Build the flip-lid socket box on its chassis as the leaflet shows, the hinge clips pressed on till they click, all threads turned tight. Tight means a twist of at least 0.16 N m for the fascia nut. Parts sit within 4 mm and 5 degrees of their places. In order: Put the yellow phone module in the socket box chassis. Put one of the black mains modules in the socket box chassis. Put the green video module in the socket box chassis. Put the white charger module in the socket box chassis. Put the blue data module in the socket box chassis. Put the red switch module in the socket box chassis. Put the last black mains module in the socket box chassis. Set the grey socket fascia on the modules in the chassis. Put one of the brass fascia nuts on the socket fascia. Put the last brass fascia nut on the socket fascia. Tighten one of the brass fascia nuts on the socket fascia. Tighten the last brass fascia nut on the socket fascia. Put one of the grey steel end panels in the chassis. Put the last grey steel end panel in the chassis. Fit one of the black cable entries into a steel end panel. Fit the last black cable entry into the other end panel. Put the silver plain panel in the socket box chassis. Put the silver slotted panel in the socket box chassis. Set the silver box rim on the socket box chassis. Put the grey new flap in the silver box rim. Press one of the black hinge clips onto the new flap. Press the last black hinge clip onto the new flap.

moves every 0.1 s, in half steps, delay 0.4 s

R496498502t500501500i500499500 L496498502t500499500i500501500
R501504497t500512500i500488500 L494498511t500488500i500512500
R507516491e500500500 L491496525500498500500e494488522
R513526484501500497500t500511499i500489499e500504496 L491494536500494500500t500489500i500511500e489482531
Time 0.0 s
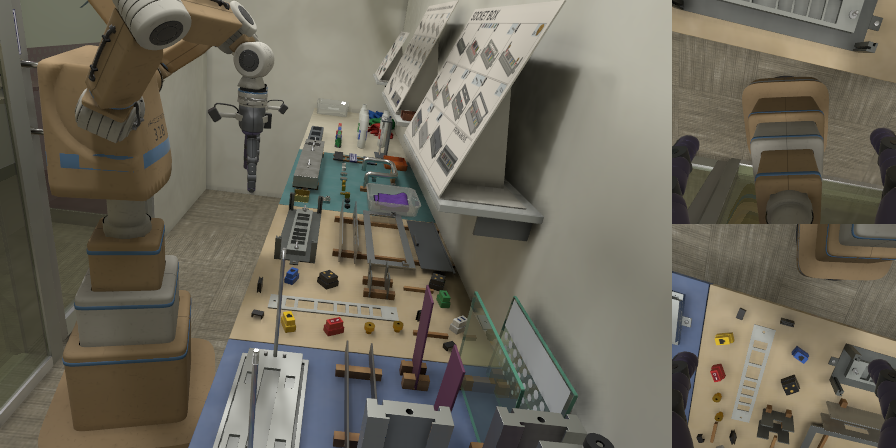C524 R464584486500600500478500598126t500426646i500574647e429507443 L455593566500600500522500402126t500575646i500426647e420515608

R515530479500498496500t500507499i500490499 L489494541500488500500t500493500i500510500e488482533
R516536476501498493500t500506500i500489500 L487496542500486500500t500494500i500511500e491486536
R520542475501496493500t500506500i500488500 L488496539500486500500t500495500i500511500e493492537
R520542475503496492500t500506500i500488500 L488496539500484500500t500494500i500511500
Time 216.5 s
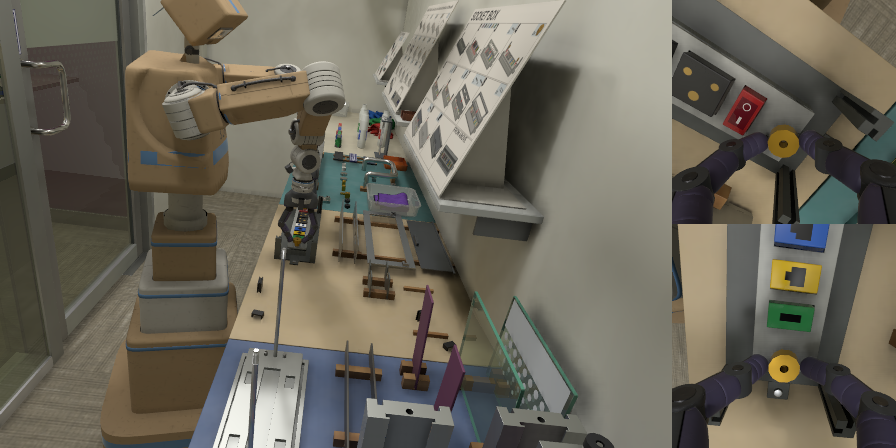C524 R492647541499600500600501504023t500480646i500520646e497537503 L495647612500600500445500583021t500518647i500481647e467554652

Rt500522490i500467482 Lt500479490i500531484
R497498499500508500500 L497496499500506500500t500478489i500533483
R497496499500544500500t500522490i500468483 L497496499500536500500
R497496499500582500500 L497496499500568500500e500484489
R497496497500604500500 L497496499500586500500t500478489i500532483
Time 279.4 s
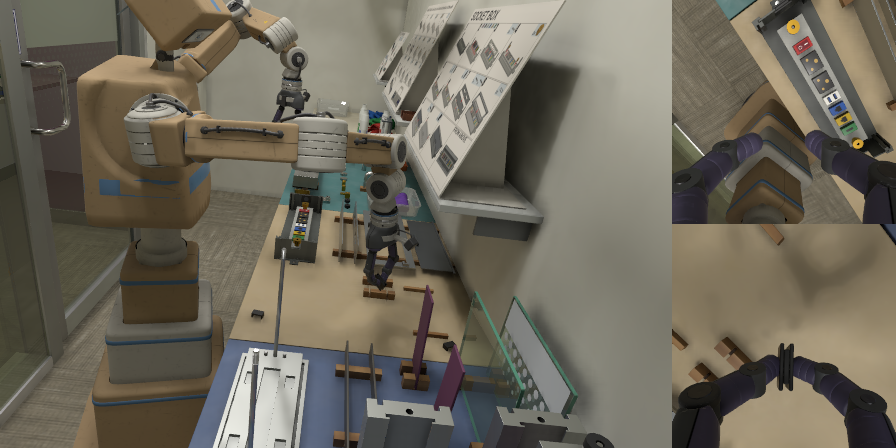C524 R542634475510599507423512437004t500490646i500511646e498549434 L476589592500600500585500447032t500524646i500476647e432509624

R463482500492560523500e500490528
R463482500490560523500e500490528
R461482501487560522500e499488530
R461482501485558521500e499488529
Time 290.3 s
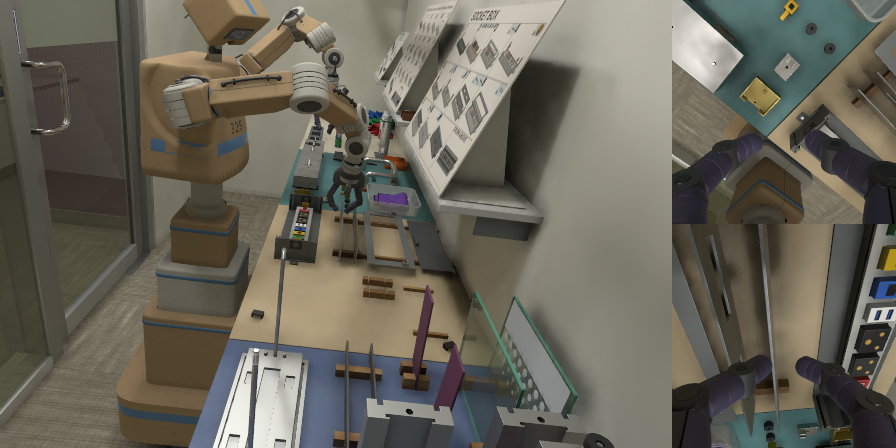C524 R523633571494595530401491507017t500483645i500517647e490540514 L504590648500600500568500427032t500524646i500476647e470509690

hold
R498506501
R498518505
R497526508
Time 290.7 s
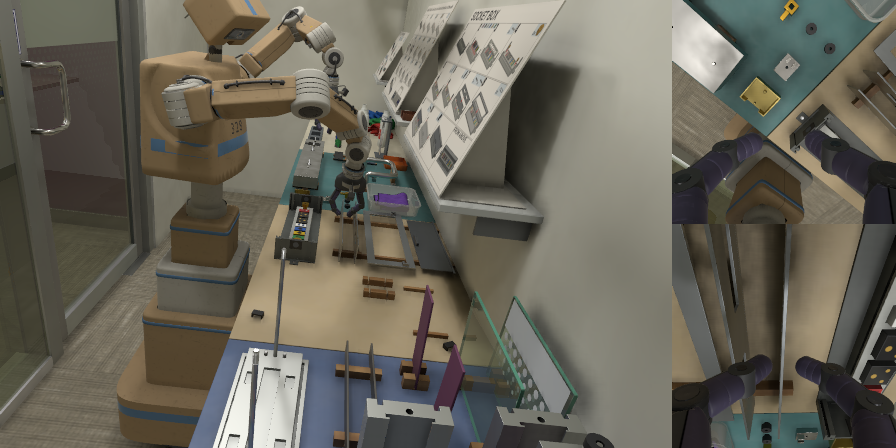C524 R525637574496595531400495503017t500483645i500517647e491543517 L504590648500600500568500427032t500524646i500476647e470509690

R497528508
R497526508
R496520506
hold
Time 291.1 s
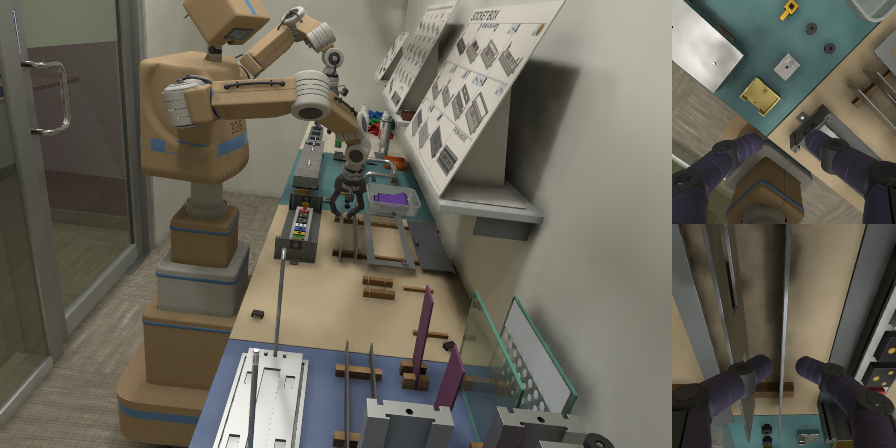C524 R525639574496595531400495504017t500483645i500517647e491544517 L504590648500600500568500427032t500524646i500476647e470509690

hold
R497498499
Rt500504501i500495500
hold
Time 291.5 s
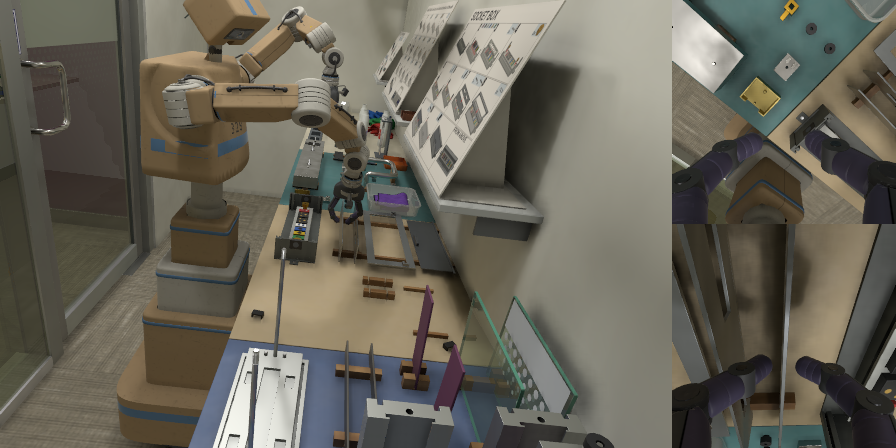C524 R525644576496595531400494504017t500483645i500517647e492548520 L504590648500600500568500427032t500524646i500476647e470509690

Rt500504500i500495500
Rt500506500i500495500
Rt500506500i500495500
Ri500495500
Rt500505500i500495500
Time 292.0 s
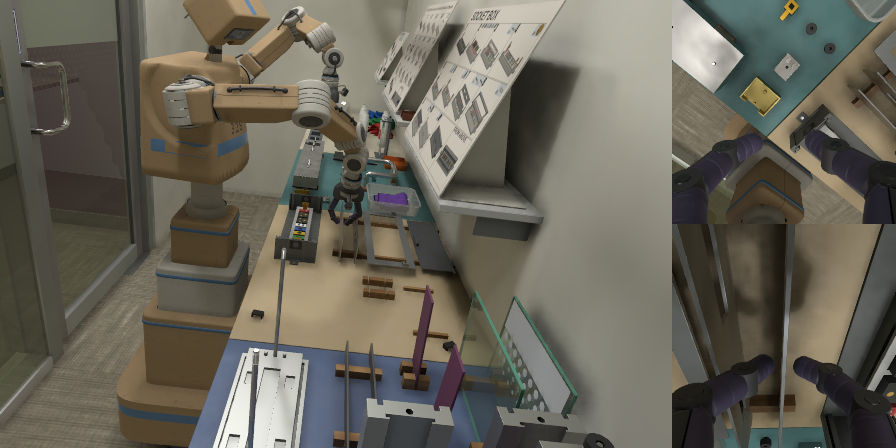C524 R525645576496595531400495504012t500485646i500514647e492549520 L504590648500600500568500427032t500524646i500476647e470509690

Rt500505497i500492496
Rt500515491i500478487
Rt500524485i500466476
Rt500526484i500464475
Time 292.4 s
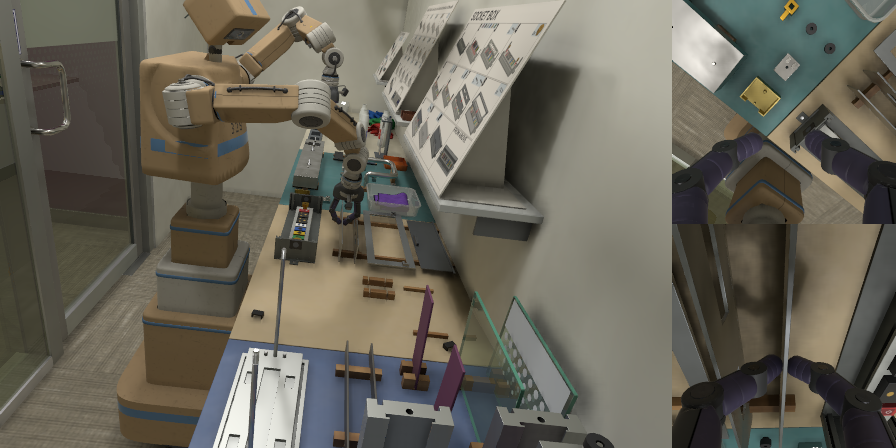C524 R525645576496595531400495504001t500491646i500509647e492549520 L504590648500600500568500427032t500524646i500476647e470509690

hold
hold
Rt500524485
hold
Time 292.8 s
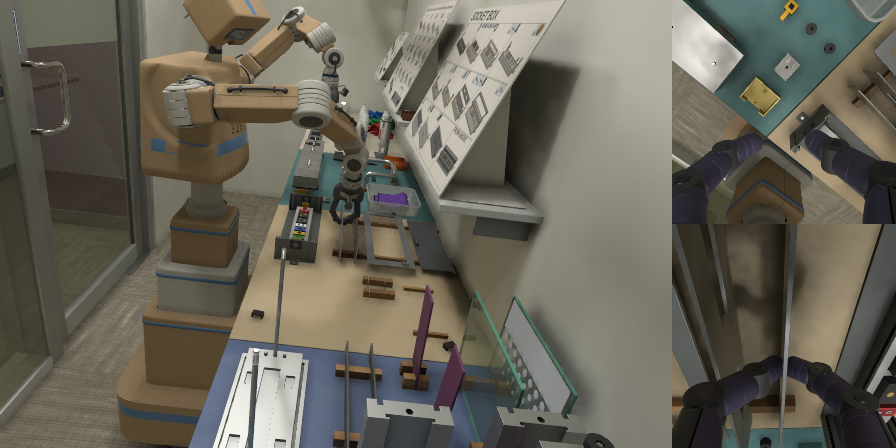C524 R525645576496595531400495504000t500493645i500507646e492549520 L504590648500600500568500427032t500524646i500476647e470509690

R497494499
hold
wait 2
R497480499
R497464499
